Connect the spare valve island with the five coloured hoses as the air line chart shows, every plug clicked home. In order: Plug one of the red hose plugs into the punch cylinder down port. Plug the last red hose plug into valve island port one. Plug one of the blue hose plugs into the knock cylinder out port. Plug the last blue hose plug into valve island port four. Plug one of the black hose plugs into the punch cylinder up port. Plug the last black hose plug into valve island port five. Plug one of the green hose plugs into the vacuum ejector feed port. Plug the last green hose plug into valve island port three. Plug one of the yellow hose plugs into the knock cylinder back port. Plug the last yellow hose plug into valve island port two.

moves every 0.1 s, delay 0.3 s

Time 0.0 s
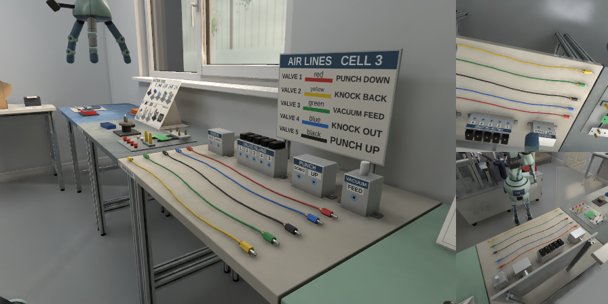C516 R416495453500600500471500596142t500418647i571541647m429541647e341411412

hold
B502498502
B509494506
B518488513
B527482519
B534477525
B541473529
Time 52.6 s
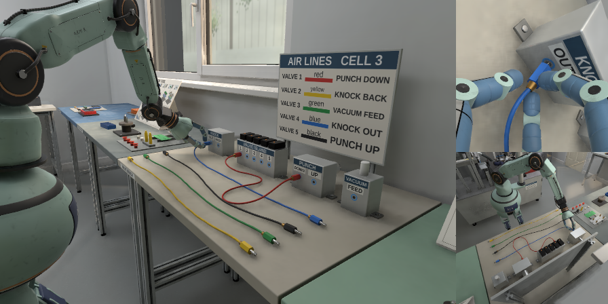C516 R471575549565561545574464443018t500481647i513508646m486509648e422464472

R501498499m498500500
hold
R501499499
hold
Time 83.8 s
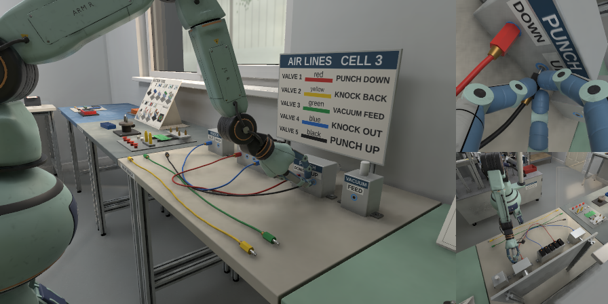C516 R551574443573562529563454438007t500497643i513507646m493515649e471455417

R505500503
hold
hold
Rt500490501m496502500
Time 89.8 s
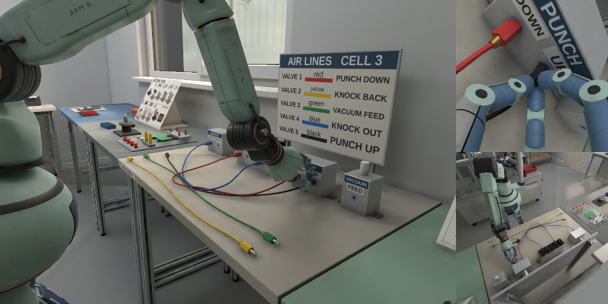C516 R551574441564561546575464444005t500494647i513507646m494509648e474456409

Rt500484500i503502500m488502497
R498501497t500482500m486502497
R497500498m488502499
R496498498t500498500m496501501
R496496497t500503500m501500501
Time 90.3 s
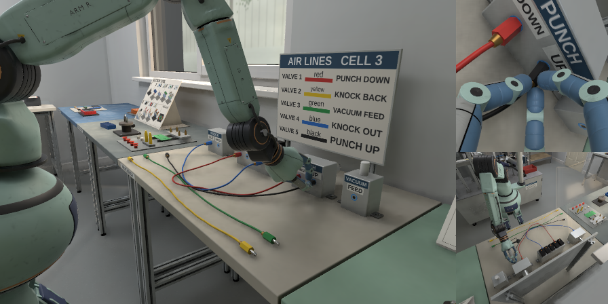C516 R551574440564561546575464444010t500488646i513507646m492508646e474456408

R494492496t500505500
R489486499500497500500t500503500
R483481503500493500500
R473485513500491500500
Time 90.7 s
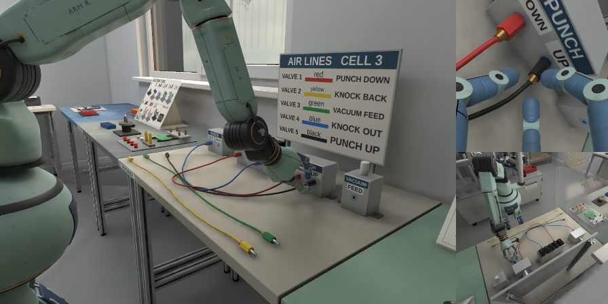C516 R549574439564561546575464444025t500478646i516509646m481510646e474455408

R465490523500489500500
R462495529500488500500
R462498531500487500500
R462500532500487500500
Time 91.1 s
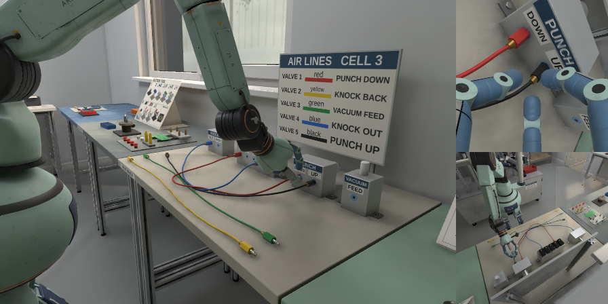C516 R542567441560561551579464450022t500481646i516509646m483510646e469448407

R462500532500488500500
R462500532500488500500
R461501532500487500500
R462500532500487500500
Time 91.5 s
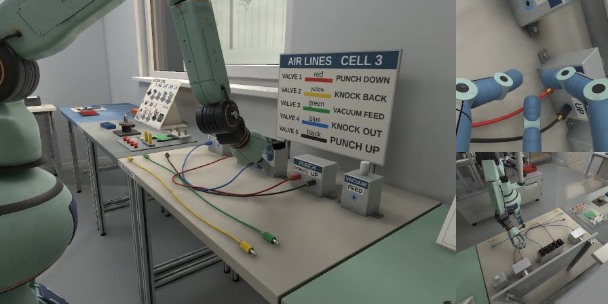C516 R525566455550561561586463466022t500481646i516509646m483510646e465444412

R462500532501488500500
R462500532501488500500
R462500532500488500500
R462500532500487500500
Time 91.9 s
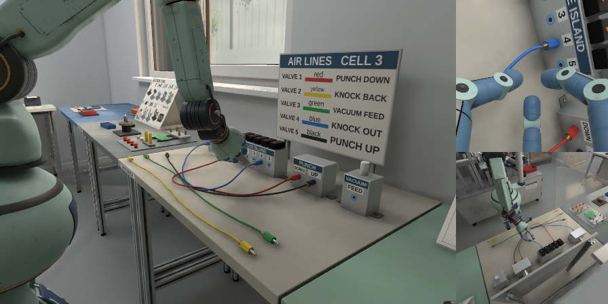C516 R507566469539562569591463482022t500481646i516509646m483510646e461443419

R462500532500487500500
R463500532500488500500
R463500532500488500500
R462500532500488500500
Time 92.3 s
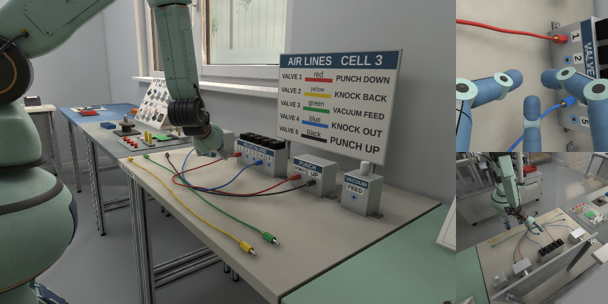C516 R490566483526561575593462499022t500481646i516509646m483510646e456442427

R462500532500488500500
R462501532500487500500
R462501532500487500500
R463503531500488500500
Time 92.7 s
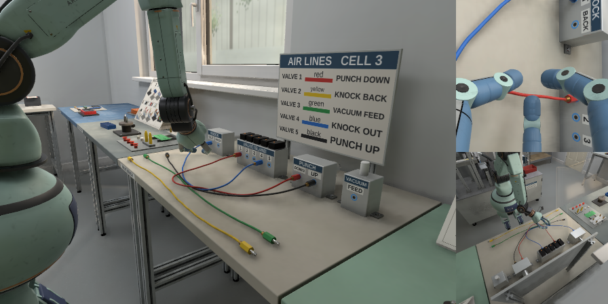C516 R473566498513561578591462516022t500481646i516509646m483510646e450442435

R463507531500488500500
R466512528500488500500
R471516523500488500500
R479515517501488500500
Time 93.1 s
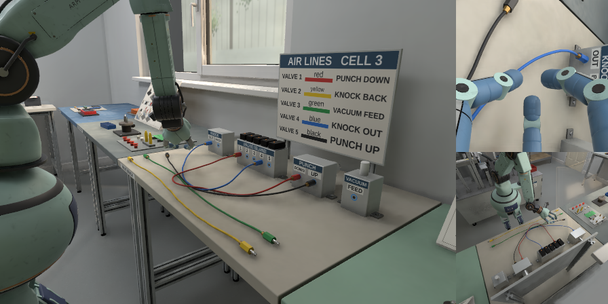C516 R455566512498562579586461532022t500481646i516509646m483510646e444443444

R486512511501488500500
R493507506500493500500
R498502502
hold
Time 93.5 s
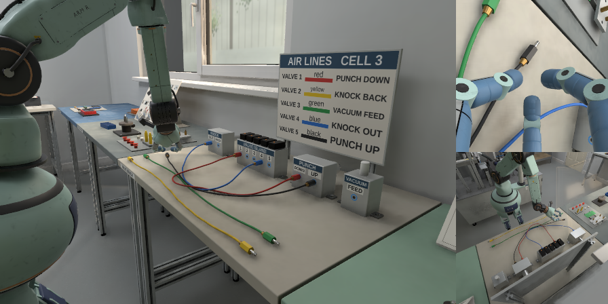C516 R442572522484562577579461547022t500481646i516509646m483510646e441449452

hold
R500501509500499500500
R500503518500498500500
R499505521
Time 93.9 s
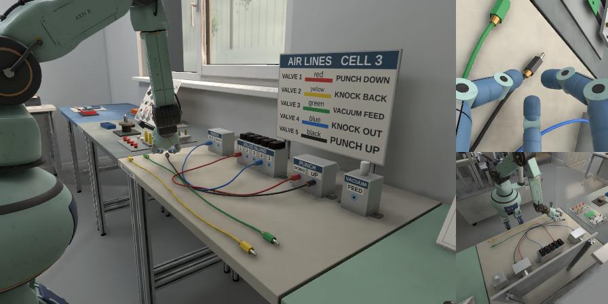C516 R440574524480562576576461552022t500481646i516509646m483510646e442452453

R499506520500499500500
R499509516
R500512512501499499500
R500511507
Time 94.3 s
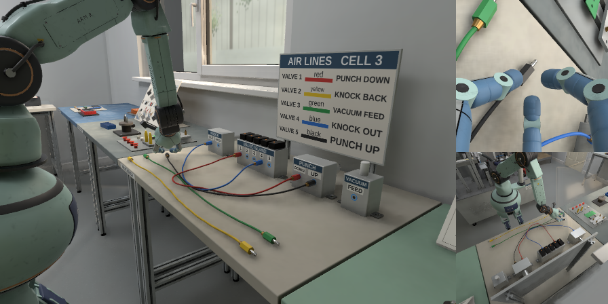C516 R440576531478562576575461554022t500481646i516509646m483510646e441454456

R500508503500500500500
R500504501
R500502500
hold
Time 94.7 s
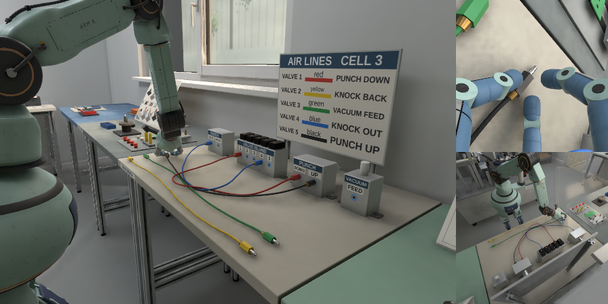C516 R439580535477561576574460554022t500481646i516509646m483510646e441459460

hold
Rt500509500i497498500m508495500
Rt500515498m510494499
Rm510494498
Rt500512497m512493496
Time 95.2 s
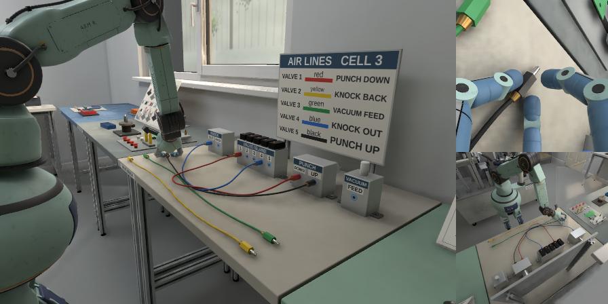C516 R439581535477562575574461554022t500481646i516509646m483510646e441460460

Rt500514495m512490495
Rt500516493
Rt500518490
Rt500517489
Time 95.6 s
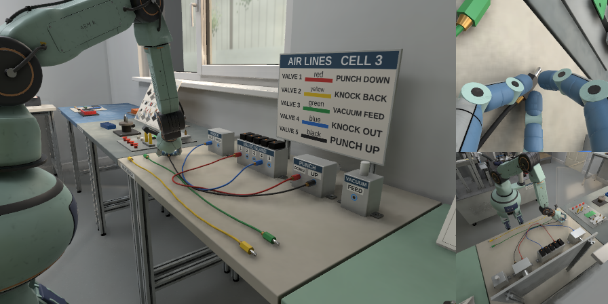C516 R439581535478562575574461554009t500492646i513507646m489509648e441460460

Rt500516488
hold
hold
hold
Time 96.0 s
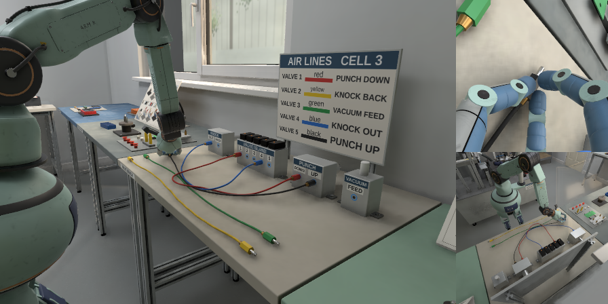C516 R439581535478562575574461554007t500496646i513507646m491513649e441460460

R501493499
R503485498500501500500
R505477495500507500500
R509473491500513500500
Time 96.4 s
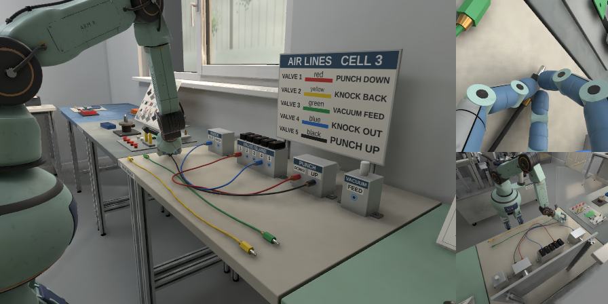C516 R439581535478562575574461554007t500497644i513507646m492515649e441460460

R519476483499516500500
R529482475499518499500
R535490470499518499500
R537496469499517500500
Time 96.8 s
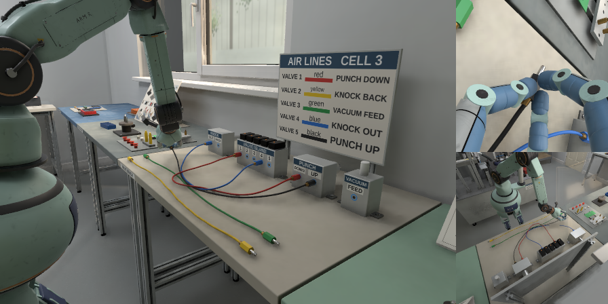C516 R442572533485562577579460547007t500497644i513507646m492515649e439452456

R538499468499517499500
R537500468499517499500
R536500468500517499500
R537500468499518499500
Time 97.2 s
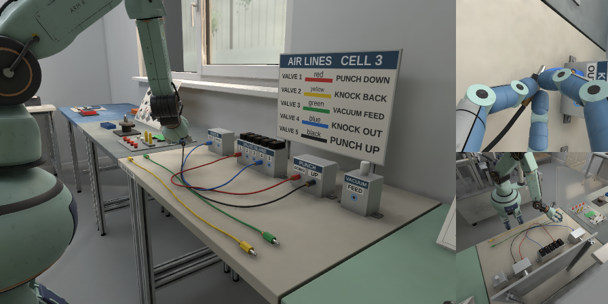C516 R457567521506563578589461525007t500497644i513507646m492515649e440444448

R538500469499518499500
R538500469499517499500
R537500469499517499500
R538500468499518500500
